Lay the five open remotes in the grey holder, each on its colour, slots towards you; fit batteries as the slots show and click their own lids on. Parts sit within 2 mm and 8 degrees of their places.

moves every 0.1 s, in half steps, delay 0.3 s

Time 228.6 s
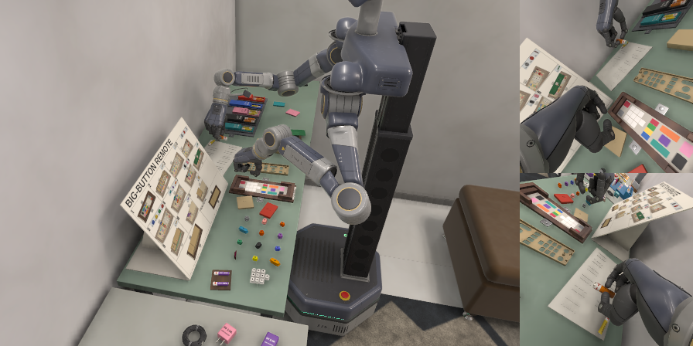C538 R470703565500600500475500403002t518534606i519558608m506545564r490542557l478541552e542669624 L500697503500600500584500445004t517467606i518439608m507457574r490460566l478461559e573658423

R509500505 B495461502
B494453501
B493447501
B491442500
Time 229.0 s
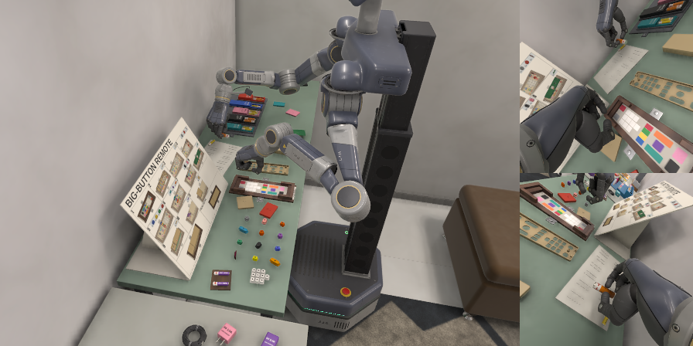C538 R473703573500600501475501403002t518534606i519558608m506545564r490542557l478541552e547670635 L503697511500600500583500445004t517467606i518439608m507457574r490460566l478461559e576658434

B489438499
B488436499
B488436499
B488436499
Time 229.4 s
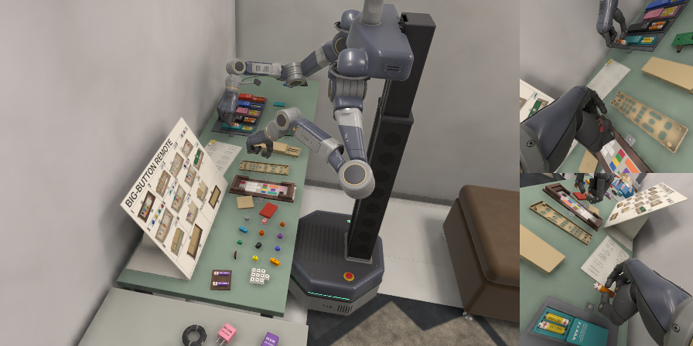C538 R483703601500600500475500403002t518534606i519558608m506545564r490542557l478541552e555670659 L514697540500600500583500445004t517467606i518439608m507457574r490460566l478461559e585658458

B488438498
B488442498
L482504522 B490445498
R488508514 L489502519 B492450499
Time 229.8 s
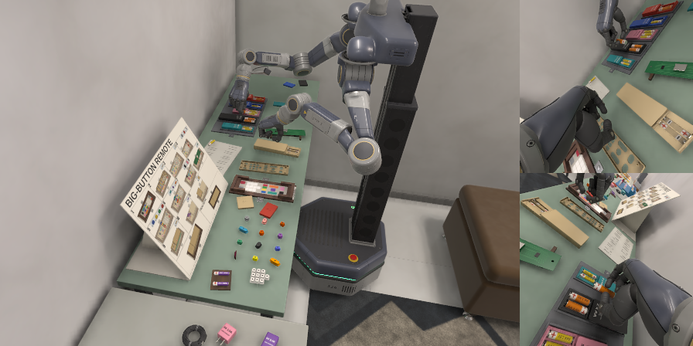C538 R494702623499600501475501403002t518534606i519558608m506545564r490542557l478541552e564669687 L524697561499600500584501445004t517467606i518439608m507457574r490460566l478461559e592659486

B494457500
B495465500
L506500489502500500500 B495474500
L501500494 B496484500
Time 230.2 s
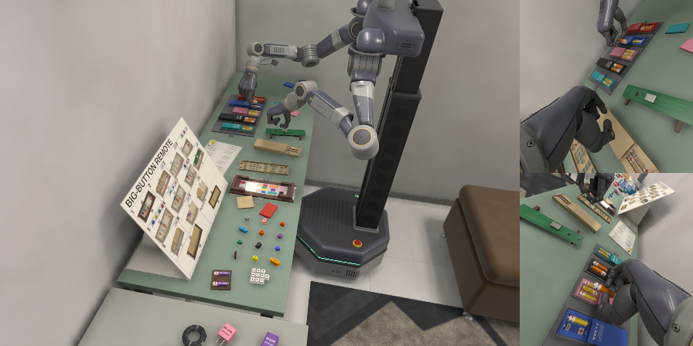C538 R501703651501600500475500403002t518534606i519558608m506545564r490542557l478541552e572669708 L531698589500600499583500445004t517467606i518439608m507457574r490460566l478461559e595660509

hold
hold
hold
hold
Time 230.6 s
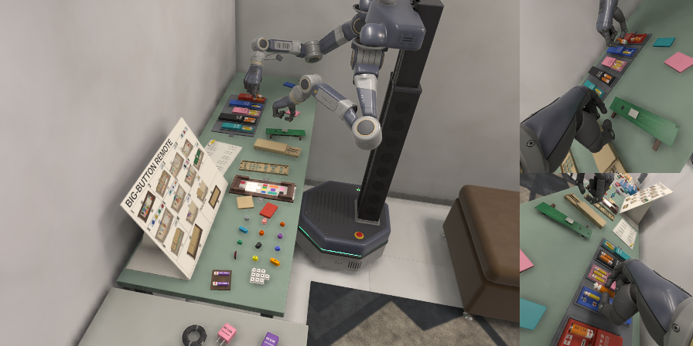C538 R505703658500600500475500403002t518534606i519558608m506545564r490542557l478541552e575669716 L534697596500600500583500445004t517467606i518439608m507457574r490460566l478461559e599660516

hold
hold
hold
hold
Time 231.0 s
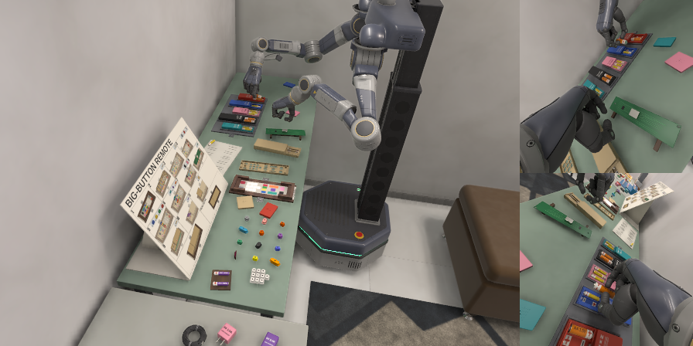C538 R504703657500600501475501403002t518534606i519558608m506545564r490542557l478541552e575669715 L534698595500600500583500445004t517467606i518439608m507457574r490460566l478461559e599660516

hold
R504502515496498499500 L484502496
R507508533490496500500 L467504493
R508512556484494500500 L447508490500498500500
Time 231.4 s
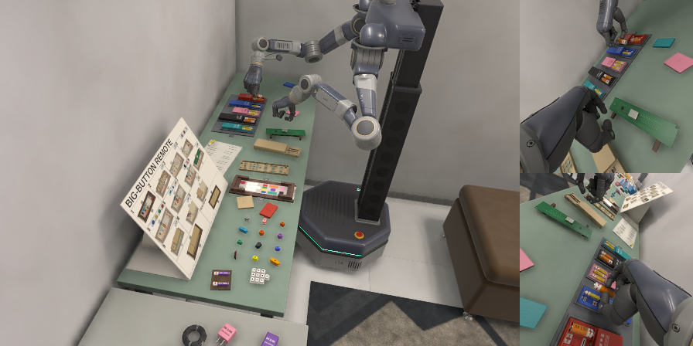C538 R504703657500600501475501403002t518534606i519558608m506545564r490542557l478541552e575669715 L534698595500600500583500445004t517467606i518439608m507457574r490460566l478461559e599660516

R509518572480492499500 L429510485
R510524578478492499500 L416510481500498502500
R509528570478492497500 L408508478
R507530546486496498500 L406508477502498502500e442486509
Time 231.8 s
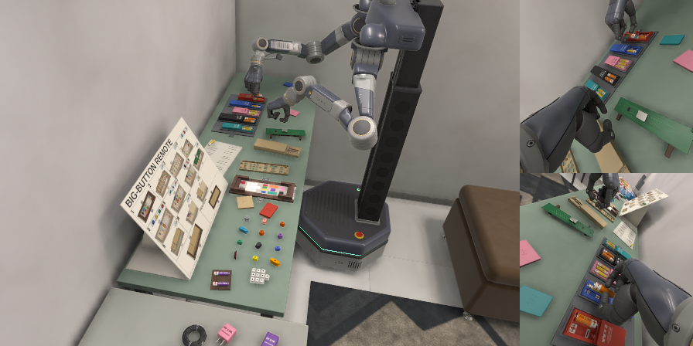C538 R506706668501599490479490403002t518534606i519558608m506545564r490542557l478541552e580671718 L522699593500600500584500445004t517467606i518439608m507457574r490460566l478461559e592660517

R505528521 L406508477502496502500e442484511
R503516505 L406508477
R502504500 L406510477500498502500
L406510477500498502500
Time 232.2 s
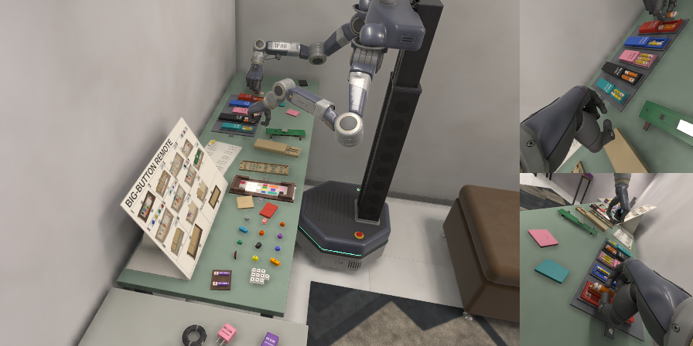C538 R507713678502598479482479404002t518534606i519558608m506545564r490542557l478541552e583673720 L501702588500600501585500447004t517467606i518439608m507457574r490460566l478461559e579657519

L406512479502498502500e441488529
L408516480502496502500e442488534
L410520478e443492540
L422524482e449498543
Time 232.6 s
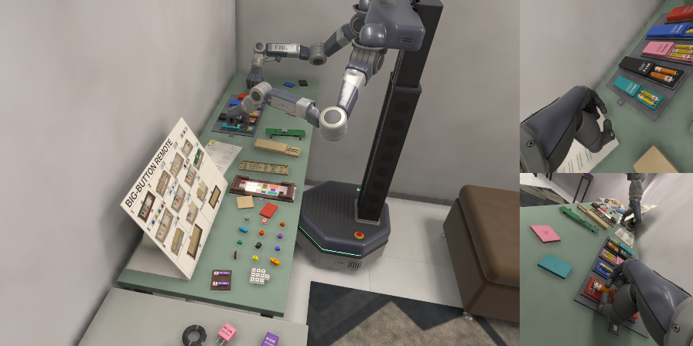C538 R507713678503598479482480404002t518534606i519558608m506545564r490542557l478541552e583673720 L479704583500600501585501448004t517467606i518439608m507457574r490460566l478461559e566654524

L438526484499498504500e457502540
L461528490
L483526495
L496514499
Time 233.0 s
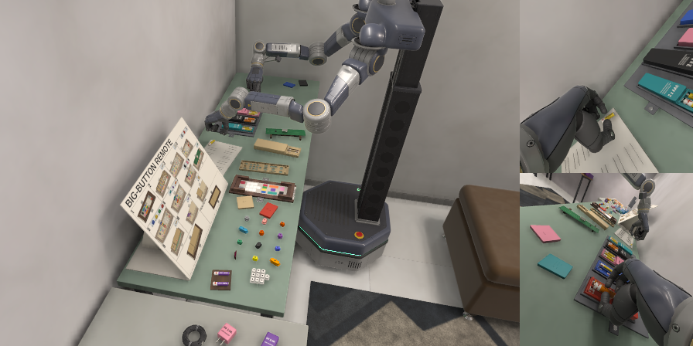C538 R507713678503598479482480404002t518534606i519558608m506545564r490542557l478541552e583673720 L463709580499600502586501449004t517467606i518439608m507457574r490460566l478461559e555653533

L502504498
hold
hold
hold
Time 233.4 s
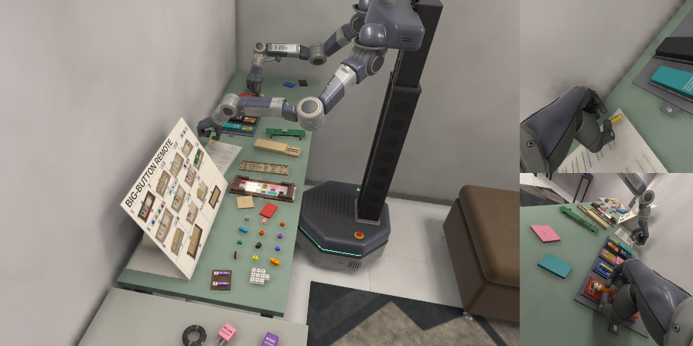C538 R507713678503598479482480404002t518534606i519558608m506545564r490542557l478541552e583673720 L459714578498600501586502450004t517467606i518439608m507457574r490460566l478461559e554655536

hold
L502496502
R502496502 L501494506
hold
R502498502
hold
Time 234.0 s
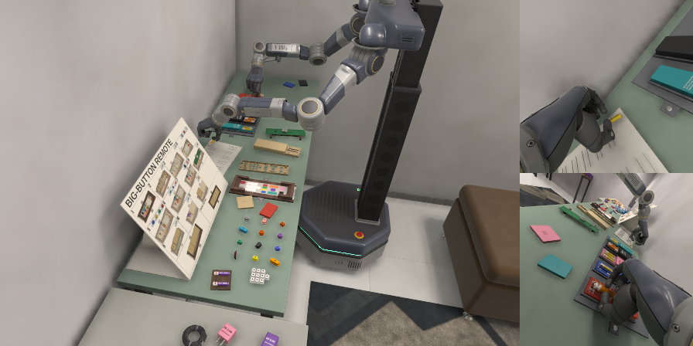C538 R507713678503598479482480404002t518534606i519558608m506545564r490542557l478541552e583673720 L459713579498600501586503450004t517467606i518439608m507457574r490460566l478461559e554654536

hold
R502506498505498495500
R502512498510498489500
R502510498
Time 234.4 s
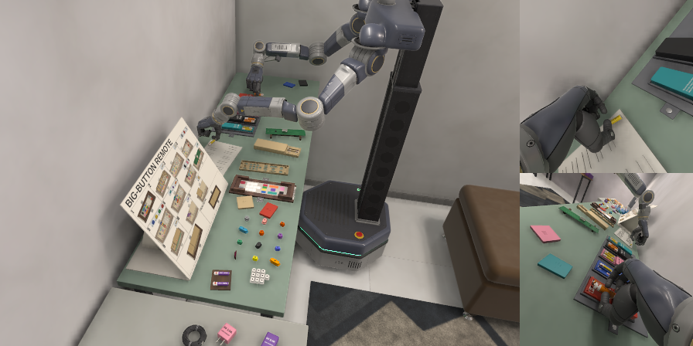C538 R507713678503598480482480404002t518534606i519558608m506545564r490542557l478541552e583673720 L458713579498600501586503450004t517467606i518439608m507457574r490460566l478461559e554654536

R502506500t500503499i500497499
R502504500500500500500t500501500i500499500
Rt500499500i500501500
Rt500497501i500502500
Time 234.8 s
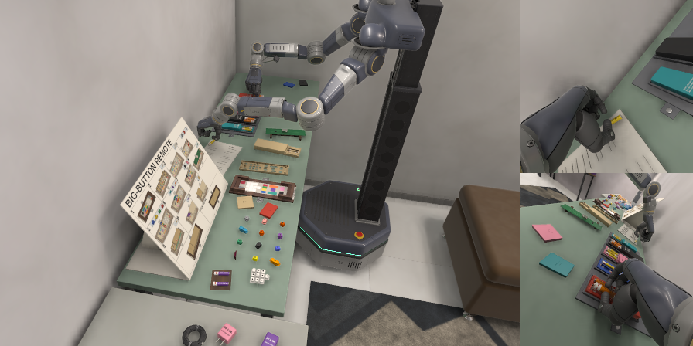C538 R507715678508598483482485403002t518534606i519558608m506545564r490542557l478541552e580671719 L458713579498600501586502450004t517467606i518439608m507457574r490460566l478461559e554654536

Rt500496501i500503500
Rt500499500i500504500m500500502r500500502l500499501
Rm500499505r500500503l500500503
Ri499502500m500500506r500499504l500499504
Rm500500506r500500502l500499502
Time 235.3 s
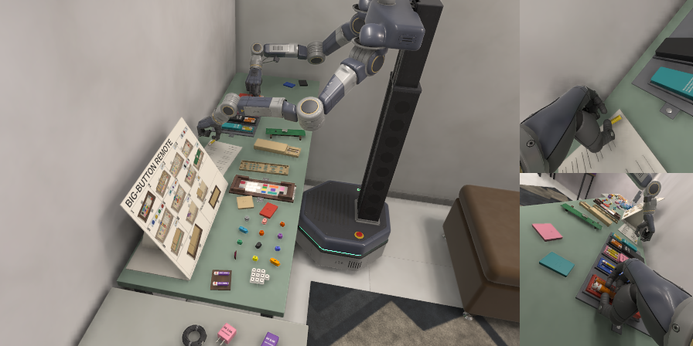C538 R507716678508598483482485403007t517531607i519560608m506545564r490542557l478541552e580671719 L458713579498600501586502450004t517467606i518439608m507457574r490460566l478461559e554654536

Rm500500505r500500502l501498504
Rm500500502r500500502
R504494501504500503500m500500502l501499504
R504488501510500504500m500500502r500500502
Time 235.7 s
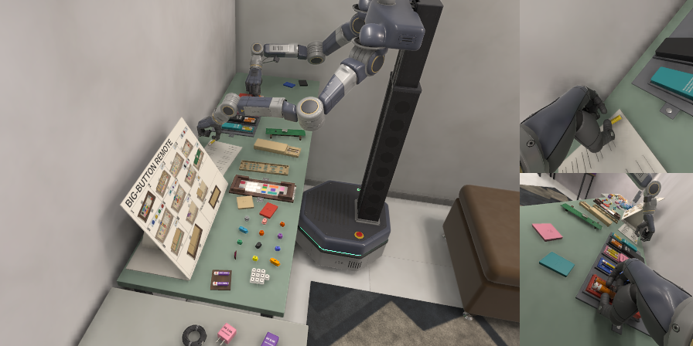C538 R507716678508598483482485403007t517532606i518563608m506544571r490541561l478540555e580671719 L458713579498600501586503450004t517467606i518439608m507457574r490460566l478461559e554654536

R507486497519500509500r500500502
R509488495524500512500t500504500i501495500r500499503e510500514
R509494497517500509500t500505500e506498511
R504496501507500505500t500504500i501495500
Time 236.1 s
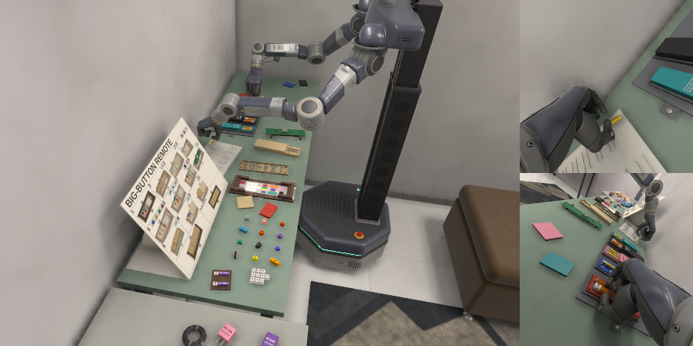C538 R507714678504600491483492402006t518532606i518563608m506544574r490541564l479539559e581672720 L458713579498600501586502450004t517467606i518439608m507457574r490460566l478461559e554654536

Ri500494500
R502500500t500501500i500495500
R502502500t500501500i501494500
R502504500t500502500i501496499
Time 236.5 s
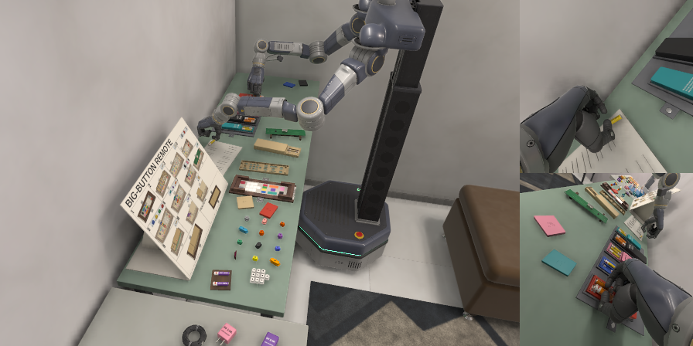C538 R508713678500600500483500402000t518536606i519558608m506544574r490540566l479539560e583672721 L459713579498600501586503450004t517467606i518439608m507457574r490460566l478461559e554654536

R502514500t500503500
R502524500t500504500
R504526501
R504524503502500500500t500503501
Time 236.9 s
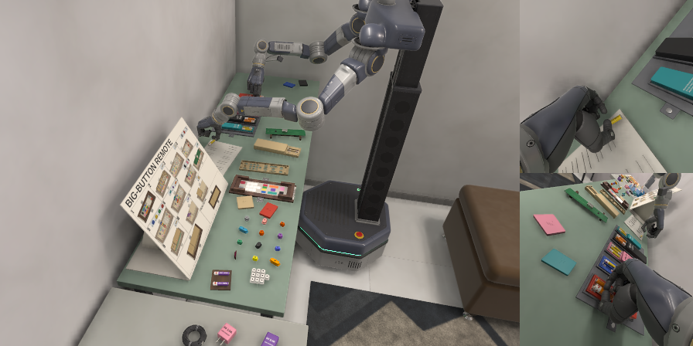C538 R508714678500600499483499402000t518538606i520552608m506544574r490540566l479539560e583672721 L459713579498600501586503450004t517467606i518439608m507457574r490460566l478461559e554654536

R504522503t500503501
hold
Rt500498501i499501501
Rt501500500i500499500m500500499r500500499l500501499
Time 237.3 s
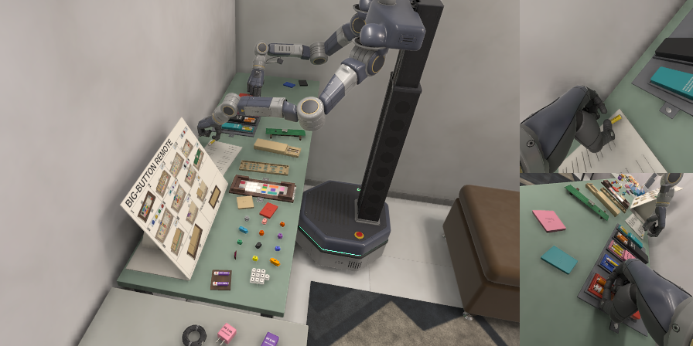C538 R508716678499600500482499402000t517541605i520552607m506544574r490540566l479539560e583673721 L459713579498600501586503450004t517467606i518439608m507457574r490460566l478461559e553654536

Rt501501499i500497499m500500497r500500497l501500497
Ri500498500 L500498502
R504518503l501500498
R504506503t501500501i500501501l500501500
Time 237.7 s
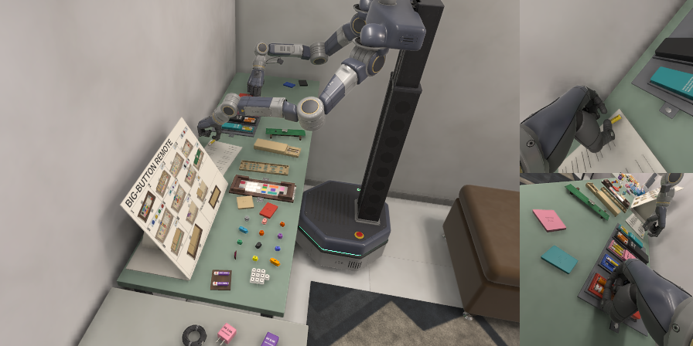C538 R508717678499600500482499402000t517541604i520552606m506544574r490540566l479539559e583673720 L459713579498600501586503450004t517467606i518439608m507457574r490460566l478461559e553655536

R504492503t501496502i499506502m500500501r500500502l500500501
R502472502t500493502i498509502m500500502l500500502
R502456500i499508502
R504468501m500500502r500500501l500500502
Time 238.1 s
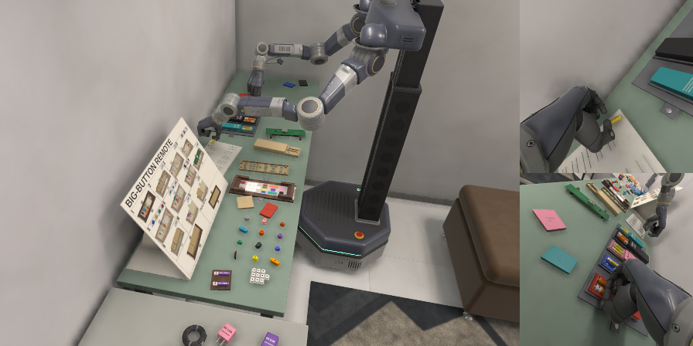C538 R508716678500600500483500402000t517540604i519552606m506544572r490540563l479539557e583673721 L458713579498600501586503450004t517467606i518439608m507457574r490460566l478461559e553655536

R504488499l500500501
hold
hold
L504514501
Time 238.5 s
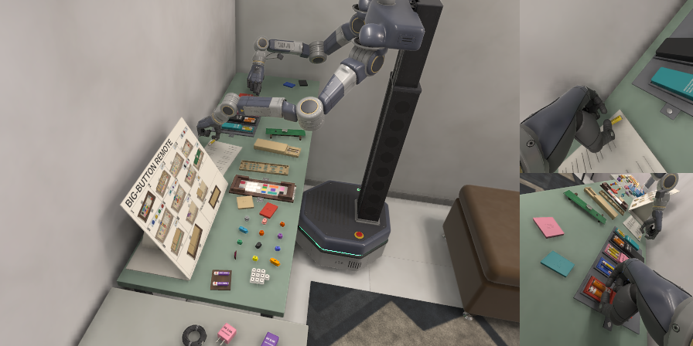C538 R508710678499600500482500402004t517534606i518561608m506544574r490540566l479539559e582672722 L458713579498600501586503450004t517467606i518439608m507457574r490460566l478461559e553654536

L504526499500502498500
L504526499
L502520500t500496500i500504500
L502514500t500495500i500505500
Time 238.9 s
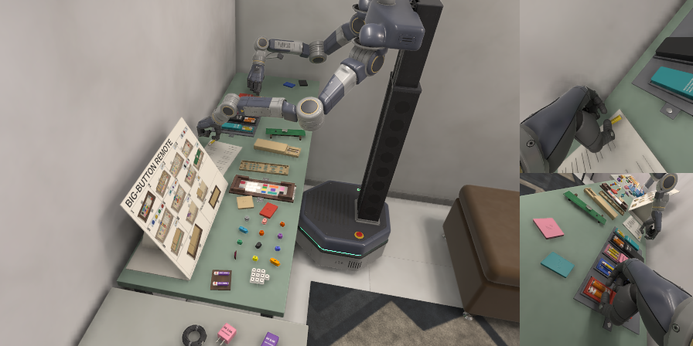C538 R508710678500600500482500402004t517533606i518561608m506544574r490540566l479539560e582671722 L459715579498600501586502450004t517467606i518439608m507457574r490460566l478461559e553656537

hold
Li500505500
Lt500502499i500501499
L502500500t501499498i501504498m500500498r500499498l500499498
